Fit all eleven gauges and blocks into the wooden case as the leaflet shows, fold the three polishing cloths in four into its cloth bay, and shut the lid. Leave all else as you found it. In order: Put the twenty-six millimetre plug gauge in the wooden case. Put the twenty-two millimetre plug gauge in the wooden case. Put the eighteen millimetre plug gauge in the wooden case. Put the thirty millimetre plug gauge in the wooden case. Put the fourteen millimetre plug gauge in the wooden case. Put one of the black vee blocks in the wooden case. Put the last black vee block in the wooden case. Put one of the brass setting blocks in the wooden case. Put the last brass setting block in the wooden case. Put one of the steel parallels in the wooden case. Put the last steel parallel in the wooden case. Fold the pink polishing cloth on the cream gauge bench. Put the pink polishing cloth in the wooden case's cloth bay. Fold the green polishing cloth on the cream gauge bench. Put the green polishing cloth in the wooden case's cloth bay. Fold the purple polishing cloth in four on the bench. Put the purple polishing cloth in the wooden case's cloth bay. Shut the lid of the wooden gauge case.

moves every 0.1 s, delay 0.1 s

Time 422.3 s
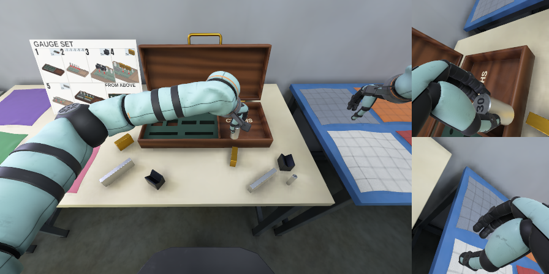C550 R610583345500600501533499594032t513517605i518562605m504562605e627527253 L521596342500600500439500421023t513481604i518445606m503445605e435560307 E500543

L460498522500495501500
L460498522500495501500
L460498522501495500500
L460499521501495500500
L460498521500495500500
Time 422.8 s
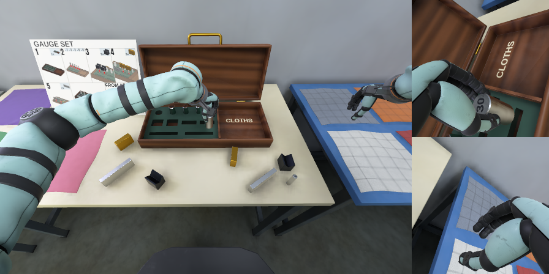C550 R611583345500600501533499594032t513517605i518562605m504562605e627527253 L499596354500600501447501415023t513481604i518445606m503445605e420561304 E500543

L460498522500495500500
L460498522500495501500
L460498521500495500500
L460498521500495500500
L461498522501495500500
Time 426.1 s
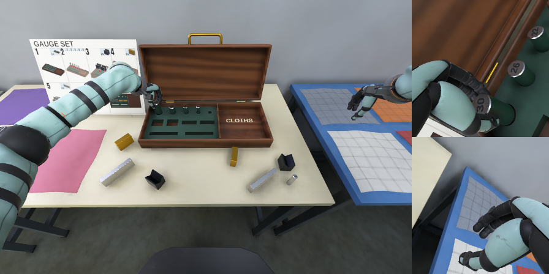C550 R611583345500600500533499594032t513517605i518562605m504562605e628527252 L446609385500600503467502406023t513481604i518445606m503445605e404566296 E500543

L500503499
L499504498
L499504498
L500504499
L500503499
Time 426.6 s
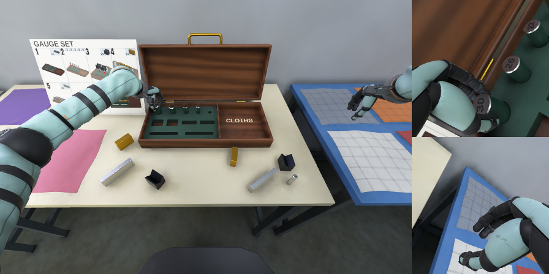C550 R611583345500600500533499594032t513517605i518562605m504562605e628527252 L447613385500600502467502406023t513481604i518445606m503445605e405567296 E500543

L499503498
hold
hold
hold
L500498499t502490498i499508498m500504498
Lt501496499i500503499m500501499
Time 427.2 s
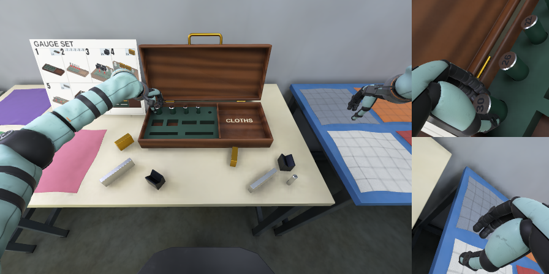C550 R611583345500600501533499594032t513517605i518562605m504562605e628527253 L447614385500600503467502406023t513481604i518445606m503445605e405568296 E500543

Lt500501500i500499500m500499500
Li500498500m500498500
Lt500502500i500498500m500498500
Lt500502500i500498500m500497500
L499499498t500505500i500493500m500493500
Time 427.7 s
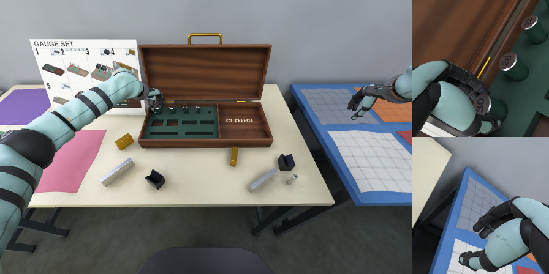C550 R611583345500600501533499594032t513517605i518562605m504562605e628527253 L447614385500600503467502406028t513483604i518443606m503443605e405568296 E500543

Lt500508500i500490500m500490500
Lt500505500
Lt500502500
hold
Lt500499500
Li499500500
hold
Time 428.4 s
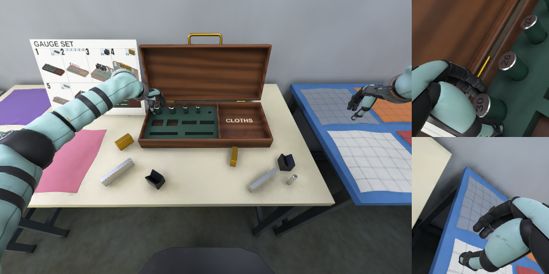C550 R611583345500600501533499594032t513517605i518562605m504562605e627527253 L447615385500600503467502406043t513489604i518433606m503433605e405568296 E500543

hold
L499489499
L500479499
L502472497
L506469494e498483503
L517475487500502500500
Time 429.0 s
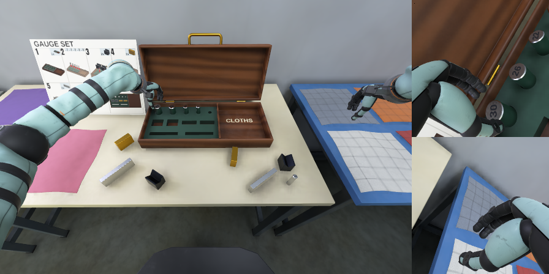C550 R611583345500600501533499594032t513517605i518562605m504562605e628527253 L447606385500600503467502406043t513489604i517433606m503433605e404565297 E500543

L527484481500505500500t500497500i500503500m500503500
L534492477500507500500t500495500i500505500m500505500
L538496474499507500500t500495500i500505500
L539498473499507500500t500499500i500502499m500501500
L539497473499507500500t500495499i500505499m500502500
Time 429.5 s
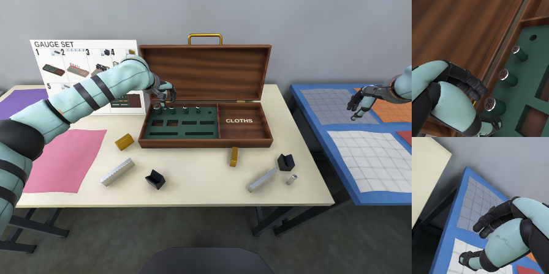C550 R611584345500600500533499594032t513517605i518562605m504562605e627528253 L465600374499600502457502410035t513485604i517437606m503437605e404562297 E500543

L539497473500506499500t500499500i500501500
L539498472500506499500t500497500i500503500
L539497472499507500500t500493499i500505499m500503499
L539497473499507500500t500500501i500499500m500501500
L538497474500507500500t500501500
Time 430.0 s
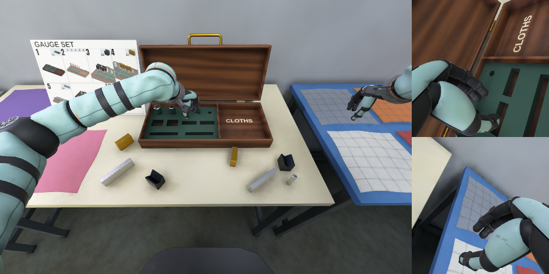C550 R611584345500600501533499594032t513517605i518562605m504562605e627528253 L487600360499600502446501416026t513480604i517442605m503439605e410563300 E500543

L538497473500507500500
L539497473499507499500
L539497473499507499500t500501500
L538498473500507500500
L538498473500506500500
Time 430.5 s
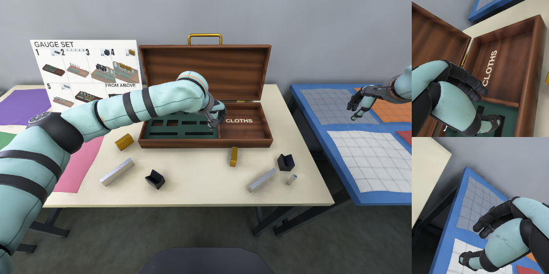C550 R611584345500600500533499594032t513517605i518562605m504562605e627528253 L508599345500600502436501423030t513482604i517439605m503439605e421563304 E500543

L539497473499506500500
L539496473500507500500
L538497473500507499500
L538497473500507499500
L538497473500507500500
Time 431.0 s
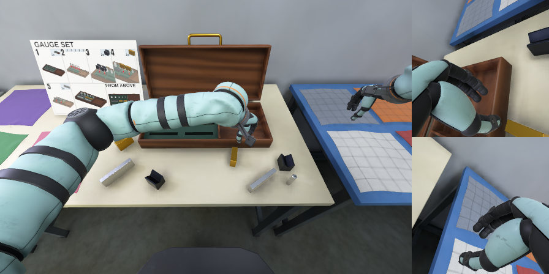C550 R610584345500600500533499594032t513517605i518562605m504562605e627528253 L530598331500600501427501432031t513482604i517439605m503439605e438563307 E500543

L539497473500507500500
L539498472499506499500
L538497472499506499500
L538497473500507499500
L537498474500507499500
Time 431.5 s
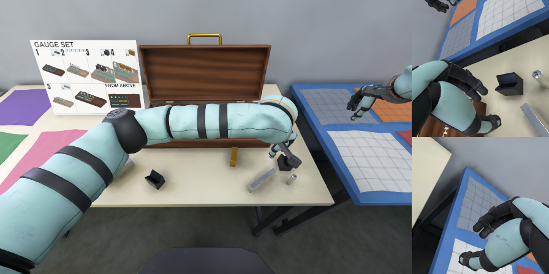C550 R610584345500600500533499594032t513517605i518562605m504562605e627528253 L552598317500600500419500441031t513482604i517439605m503439605e457561305 E500543

L533503476500506500500e532496489
L527509480500505500500e526490491
L516517487500503499500e516490495
L506523495e507492498
L500520499e503493500
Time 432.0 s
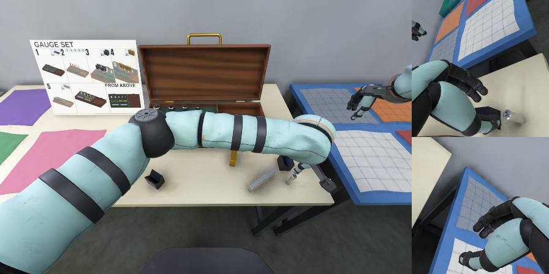C550 R610583345500600501533499594032t513517605i518562605m504562605e627527253 L567604307499600500414499449031t513482604i517439605m503439605e472557300 E500543

L498513499e503494500
L498506499e502497499
Le501499499
L499499499
R499498499
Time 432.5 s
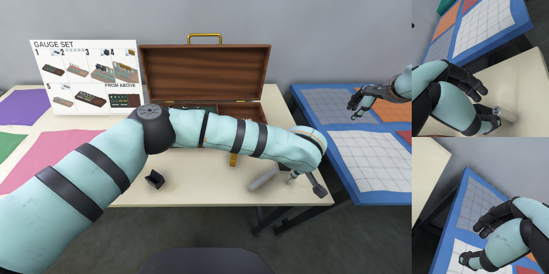C550 R610583345500600501533499594032t513517605i518562605m504562605e627527253 L567609307500600500414500449031t513482604i517439605m503439605e473555300 E500543

hold
L498502499
L498506498e502498499
L498512497e503496499
L498515498e503502498
L498511498
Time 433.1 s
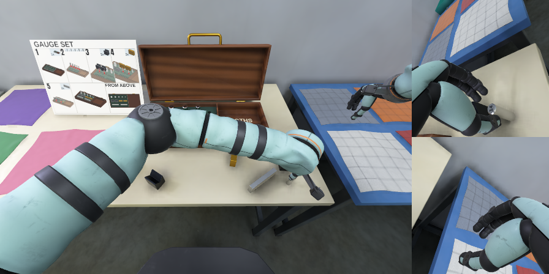C550 R610583345500600501533499594032t513517605i518562605m504562605e627527253 L567613307500600500414500449031t513482604i517439605m503439605e473554300 E500543

L498506498
hold
hold
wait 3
L498499499
hold
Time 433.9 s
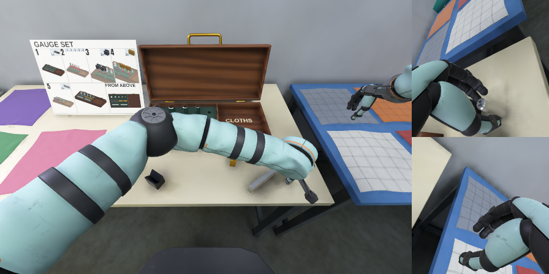C550 R610583345500600501533499594032t513517605i518562605m504562605e627527253 L566617307500600500414500449031t513482604i517439605m503439605e473556300 E500543

hold
hold
Lt500495500i500505500m500505500
hold
Li500505500m500505500
Lt500496500i500505500m500505500
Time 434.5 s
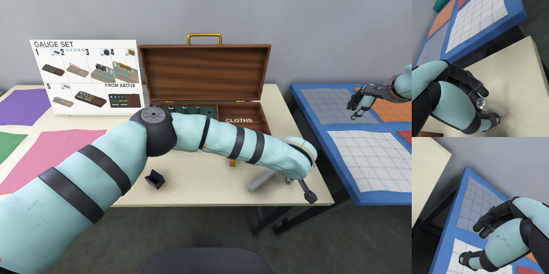C550 R610583345500600501533499594032t513517605i518562605m504562605e627527253 L566617307500600500414500449023t513479604i517443605m503443605e473556300 E500543

Lt500496500i500505500m500505500
Li500505500m500505500
Lt500496500i500505500m500505500
Lt500496500i500505500m500505500
Lt500496500i500506500m500505500
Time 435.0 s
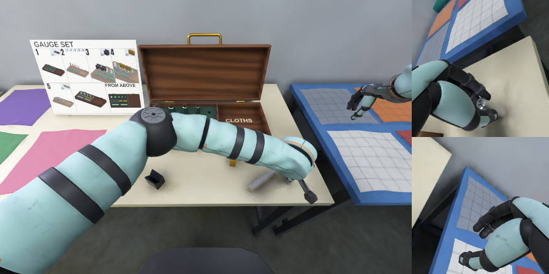C550 R610583345500600501533499594032t513517605i518562605m504562605e627527253 L566617307500600500414500449011t513474604i517449606m503450605e473556300 E500543

Lt500499500i500501500m500505500
Lt500501500m500506500
Lt500495498i500504498m500501499
Lt501490498i500507498
Lt500493498i500505499
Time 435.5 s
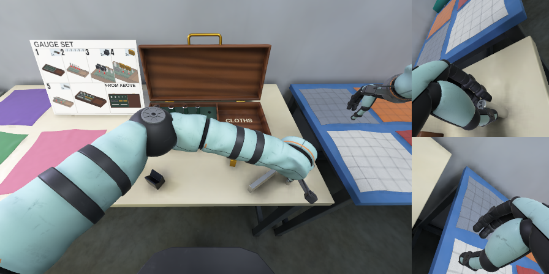C550 R610583345500600501533499594032t513517605i518562605m504562605e627527253 L566617307500600500414500449008t513474605i518452605m503454606e473556300 E500543

Lt500493498
Lm501502499
hold
hold
L499490499
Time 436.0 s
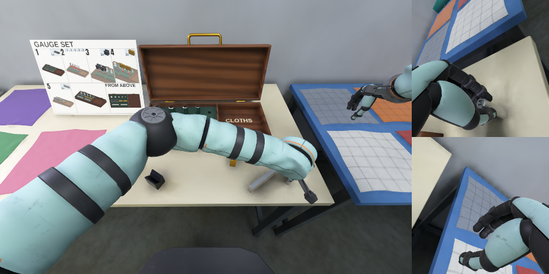C550 R610583345500600501533499594032t513517605i518562605m504562605e627527253 L566617307500600500414500449007t512472604i518452606m504453605e473556300 E500543

L499480499e500483502
L499471499t501494499i499506498e501471502
L498465500e500471501
L497463501t501492498e497476501
L494465505i500507498m500503499
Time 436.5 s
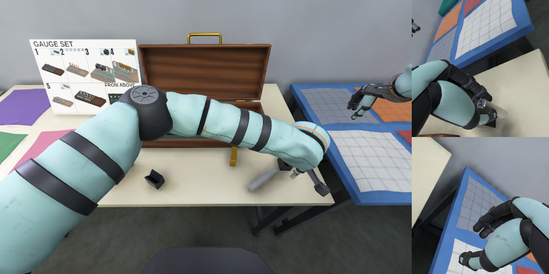C550 R610583345500600501533499594032t513517605i518562605m504562605e627528253 L566604307500600500414500449008t512473605i517452606m504453605e473546300 E500543

L486476514500497500500
L478487525500494500500
L474495530500493499500t502491497
L472498532500493499500
L472499532500492500500
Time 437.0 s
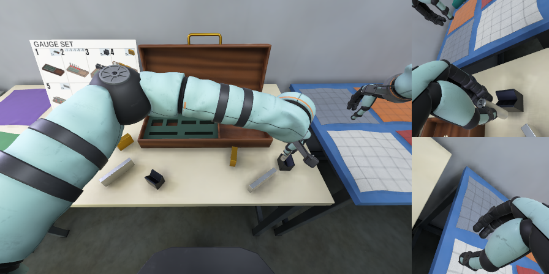C550 R610583345500600500533499594032t513517605i518562605m504562605e627527253 L556596319501600500419501442007t513472604i518452606m504453605e464539304 E500543

L473499532501492500500
L473499532501493500500
L472499532500493500500
L472498533500492500500
L472498533500492500500
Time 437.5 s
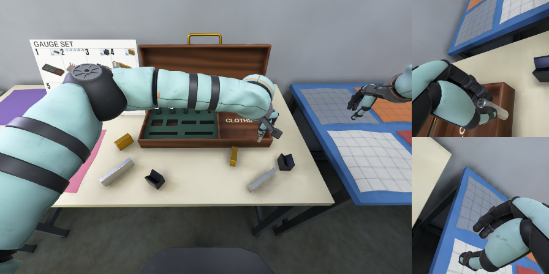C550 R610583345500600501533499594032t513517605i518562605m504562605e627527253 L541596337501600500428501431007t513472604i518452606m504453605e452540307 E500543

L472499533500493500500
L472499532501493500500
L472499532501492500500
L472499532500492500500
L472498532500493500500
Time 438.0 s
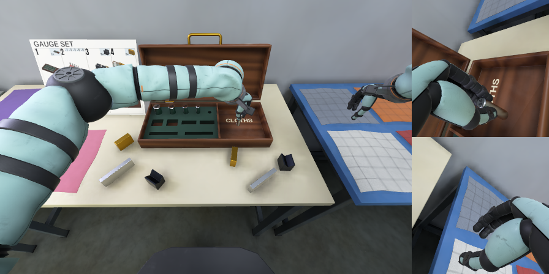C550 R610583345500600501533499594032t513517605i518562605m504562605e627527253 L527597356501600500439501421007t513472604i518452606m504453605e444542308 E500543

L472498533501493500500
L472499532501492500500
L472498532500492500500
L472498532500493500500
L473500531501493499500
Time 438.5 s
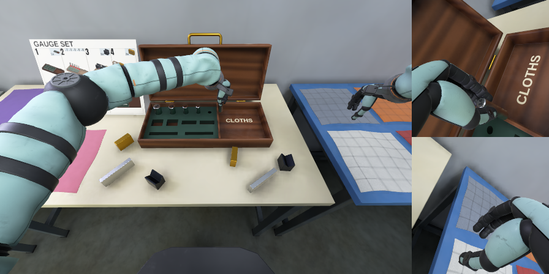C550 R611583345500600501533499594032t513517605i518562605m504562605e627527253 L510597376501600500451501413007t513472604i518452606m504453605e441546308 E500543

L477506526501493499500
L482513520501495500500
L490519510
L496520502501499500500
L498516499t501494499i499507497m500502499
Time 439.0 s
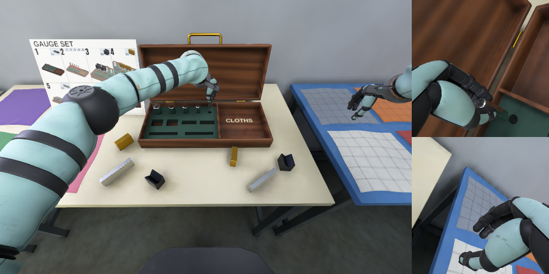C550 R611583345500600501533499594032t513517605i518562605m504562605e627527253 L502604386502600501458501409007t513472604i518452606m504453605e444551308 E500543

L499509498t501495499i499506497
L499503498m500501499
Lt501493498i499505498
hold
L499498498
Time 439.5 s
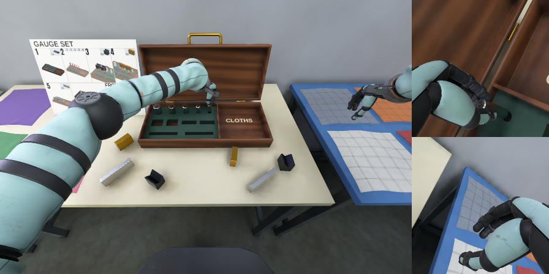C550 R611583345500600501533499594032t513517605i518562605m504562605e627527253 L502608386502600501458502409007t513473605i518452605m503454605e445554307 E500543

hold
hold
hold
L499498497
hold
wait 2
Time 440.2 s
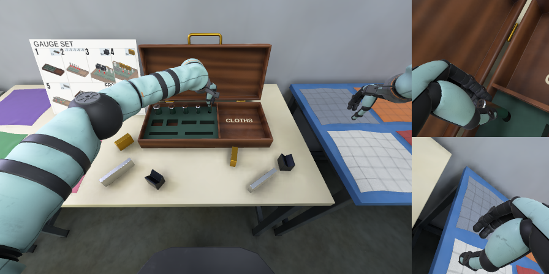C550 R611583345500600501533499594032t513517605i518562605m504562605e627527253 L503608386502600501458502409007t514473605i518452606m503453605e445554307 E500543

L497498498499500500500
L497499498498500501500
L498500498498500500500
L499500498499500500500
hold
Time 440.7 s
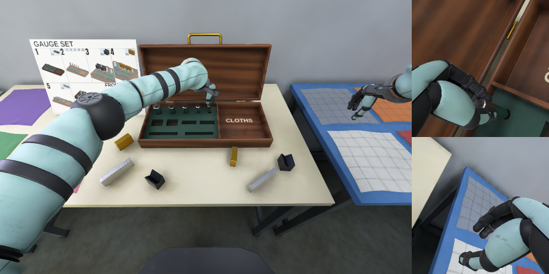C550 R611583345500600501533499594032t513517605i518562605m504562605e627527253 L502609386502600499458499409007t514473605i518452606m503453605e446554307 E500543

hold
hold
L499499497
L499500497501500499500
L498501497
L498501498t500494498
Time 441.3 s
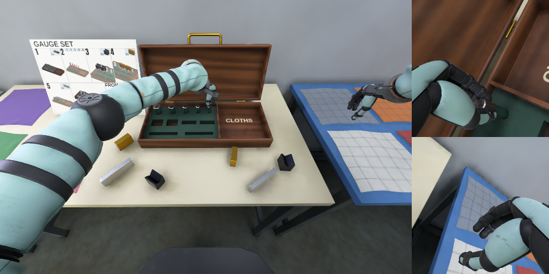C550 R611583345500600501533499594032t513517605i518562605m504562605e627527253 L502610386502600499458500409007t514473605i518452606m503453605e445555307 E500543

L499503498
L500504498
L499505498
L498506498t500493498i500506498m500501500
L498505498t500492498i500507498
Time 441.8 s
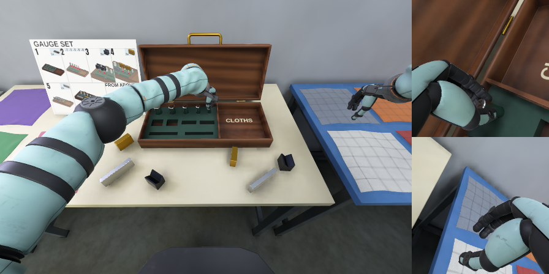C550 R611583345500600501533499594032t513517605i518562605m504562605e627527253 L502613386502600499458500409007t513473604i518452606m503453605e446556307 E500543

L499504498t500491498
Lm500502499
Lt501492498
hold
hold
Lt501496499i499503499m500501500
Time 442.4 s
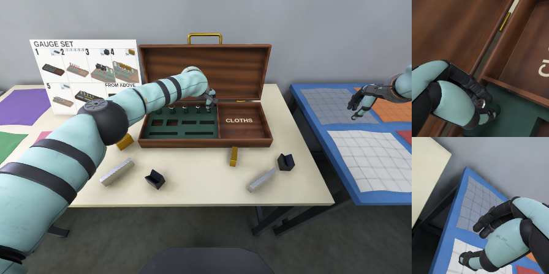C550 R611583345500600501533499594032t513517605i518562605m504562605e627527253 L502615386502600499458500409007t512473605i518452606m503453605e446558307 E500543

Lt499500500i500499500m500500501
Lt500501500m500499500
Lt500502500i500498500m500498500
Lt500502500i500498500m500497499
Lt500503500i500497500m500497500
Lt500507500i500490500m500490500
Lt500508500i500489500m500489500
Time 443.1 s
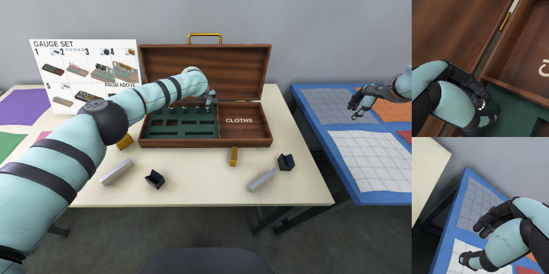C550 R611583345500600500533499594032t513517605i518562605m504562605e627527253 L502615386502600499458500409014t512476605i518449606m503450605e446558307 E500543

Lt501505500
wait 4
Li500501500
hold
hold
L499490498
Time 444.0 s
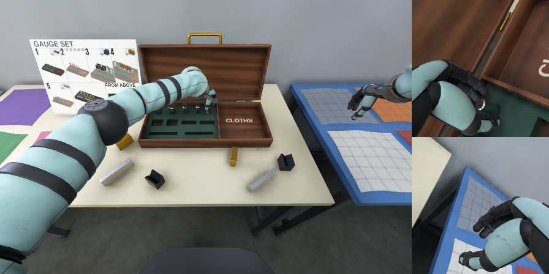C550 R611583345500600501533499594032t513517605i518562605m504562605e627527253 L502615386502600499458500409030t513482605i518440606m503439605e446558307 E500543

L499480498
L500473496
L503470493500501500500e497482502
L510475486500506500500
L519484479500511500500t500502500i500498500m500498500
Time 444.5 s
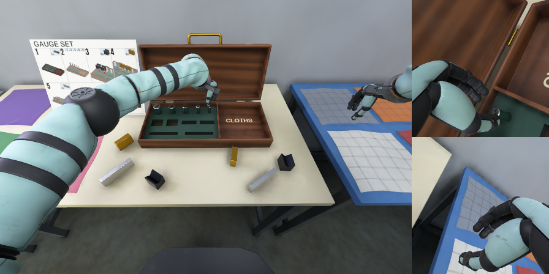C550 R611583345500600501533499594032t513517605i518562605m504562605e627527253 L504603384502600500457500410030t513482605i518440606m503439605e444552308 E500543

L524492474500515500500t500507500i500492500m500493500
L528496471500516500500t500512500i500488500m500488500
L530498470500516500500
L530499469500516500500
L529499469500516500500
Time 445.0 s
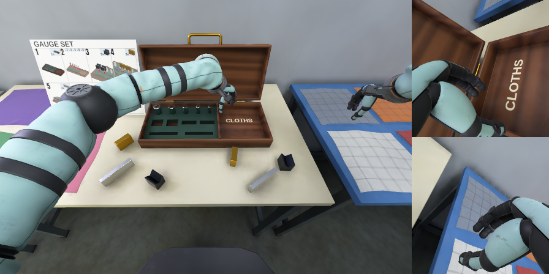C550 R611583345500600500533499594032t513517605i518562605m504562605e627527253 L519601370501600500433500426051t513492605i518429606m503428605e444550308 E500543

L529498469500516500500
L529498470500516500500
L529499470500516500500e517502498
L529499470500516500500
L530498469500516499500
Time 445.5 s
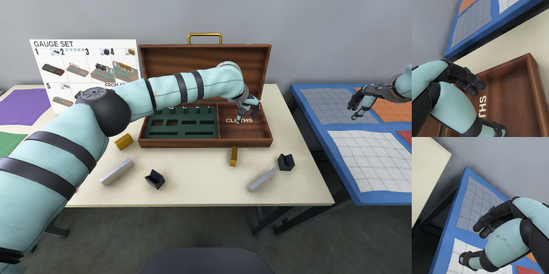C550 R610583345500600500533499594032t513517605i518562605m504562605e627527253 L536601354500600500414500449054t513494605i518428606m503427605e450551307 E500543

L530497469500516499500
L529498470500516500500
L528499470500516500500
L529498470500516500500
L529498470500516500500
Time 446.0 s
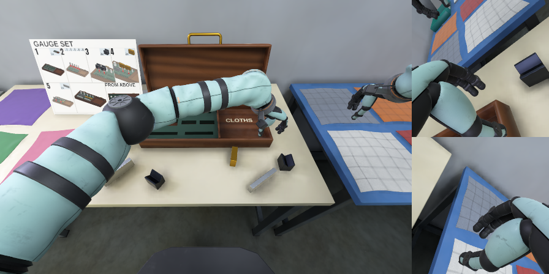C550 R610583345500600501533499594032t513517605i518562605m504562605e627527253 L552601338500600500402500478054t513494605i518428606m503427605e461554305 E500543

L529499470500516500500e531500486
L526503472500515500500e530496486
L521508477500512500500e527498485
L512516486500507499500e519503489
L504521493e511506493
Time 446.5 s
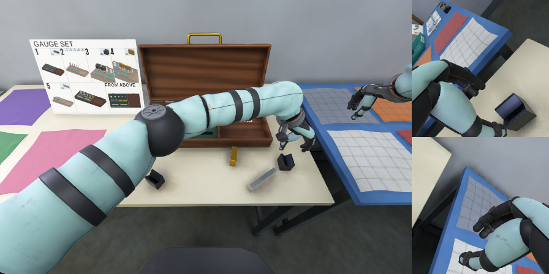C550 R610583345500600501533499594032t513517605i518562605m504562605e627528253 L567604324499600499400499504054t513494605i518428606m503427605e476554298 E500543

L499519497e507508496
L498512499e505506496
L498506499
hold
hold
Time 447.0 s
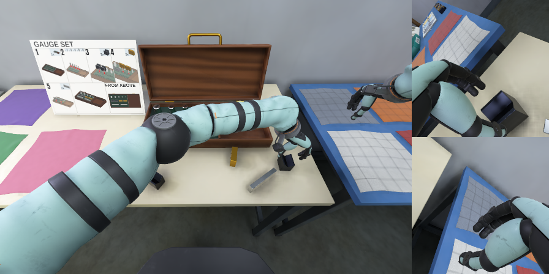C550 R610583345500600501533499594032t513517605i518562605m504562605e627527253 L567612324500600500400500505054t513494605i518428606m503427605e479556296 E500543

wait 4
L498498499
hold
hold
L498501498
L498505498
L499510498501500500500
L499513498
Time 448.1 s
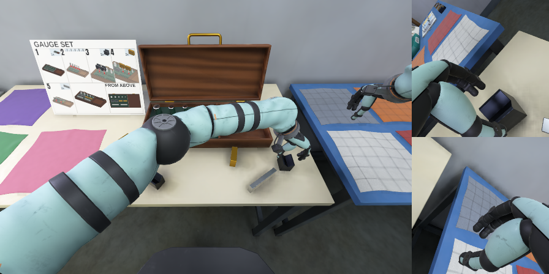C550 R610583345500600501533499594032t513517605i518562605m504562605e627527253 L567614324500600500400500505054t513494605i518428606m503427605e479557296 E500543

L498510498
L498505498
L498501498
hold
hold
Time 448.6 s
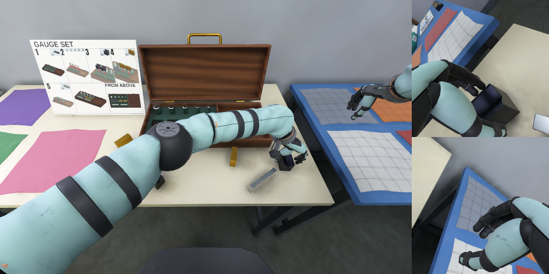C550 R610583345500600501533499594032t513517605i518562605m504562605e627527253 L567619324500600500400500505054t513494605i518428606m503427605e480560295 E500543

Lt500498500i499501500m500503500
Lt500495500i499503500m500505500
hold
Lt500496500i500503500m500505500
Lt500496500i500503500m500505500
Lt500496500i500504500m500505500
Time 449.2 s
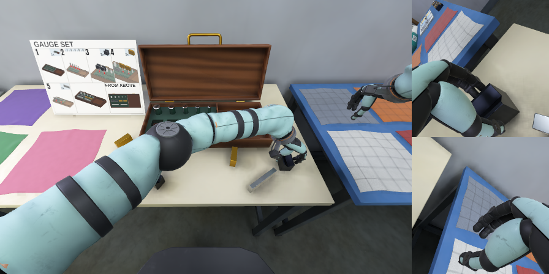C550 R610583345500600501533499594032t513517605i518562605m504562605e627527253 L567619324500600500400500505046t513490605i517430606m503432605e480560295 E500543

Lt500496500i500505500m500505500
Lt500496500i500506500m500505500
Lt500496500i500506500m500501500
Lt500496500i500507500
Lt500499500i500502500
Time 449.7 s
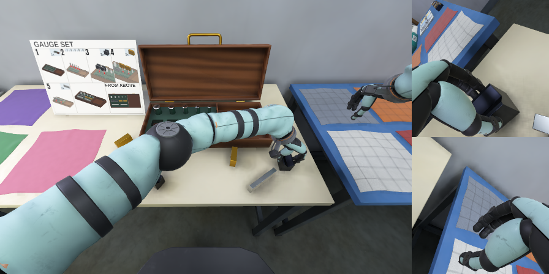C550 R610583345500600501533499594032t513517605i518562605m504562605e627527253 L567619324500600500400500505035t513485605i517437606m503438606e480560295 E500543

Lt500492498i500506498m500504499
Lt501484496i500511497m501507498
Lt502478494i500516496m501509498
hold
Lt501478494m500508498
Li499515496
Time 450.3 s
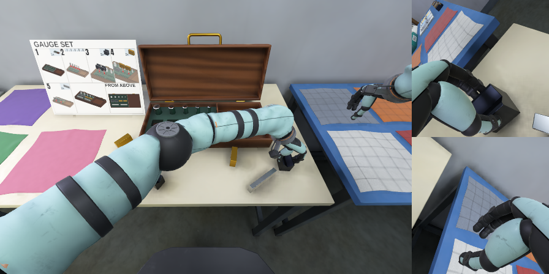C550 R610583345500600501533499594032t513517605i518562605m504562605e627527253 L567619324500600500400500505031t513483604i518440605m504439605e480561295 E500543

Lt502478494
hold
L499497498
L499490498
L499480498e500486503
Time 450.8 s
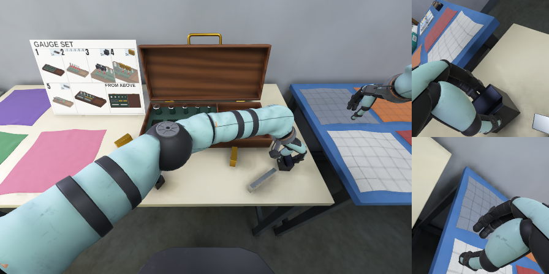C550 R610583345500600500533499594032t513517605i518562605m504562605e627527253 L567619324500600500400500505031t513483604i518440605m503439605e480560295 E500543

L498469499e499478505
L497461498e498473506
L494459500500499500500e494473506
L490463502500498500500e491477507
L481475507500492500500e480482511
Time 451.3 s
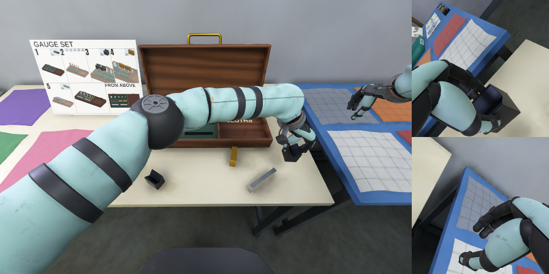C550 R610583345500600501533499594032t513517605i518562605m504562605e627527253 L566602324500600501400500504031t513483604i518440605m503439605e477548298 E500543

L471488512500486500500e471484514
L464494514500484500500e467482513
L461497514499484500500e467479509
L462498514499483500500
L463498515500483500500
